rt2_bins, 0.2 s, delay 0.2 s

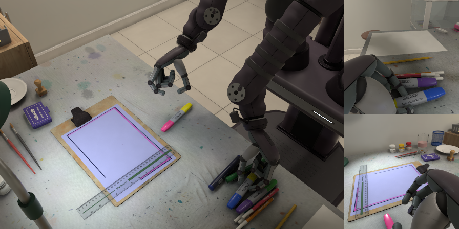R 543 -216 840, 36 50 -79, 82 -58 0, 20, tips 15 16 122, 15 68 123, 7 35 79, -9 32 70, -22 32 62. L 556 107 755, 56 9 -82, 16 -99 0, 5, tips 15 -26 139, 15 -57 140, 7 -35 71, -9 -33 62, -22 -33 56. Camera 1009 310 1523, -45 -50 -74, -75 66 0

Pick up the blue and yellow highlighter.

0 130 133 127 127 129 137 211 128 128 128 128 128 128 128 128 128 128 128 128 128 128 128 128 128 136 128 128 128 255 128 128 128 128 128 128 128 127 127 128 128 127 128 127 127
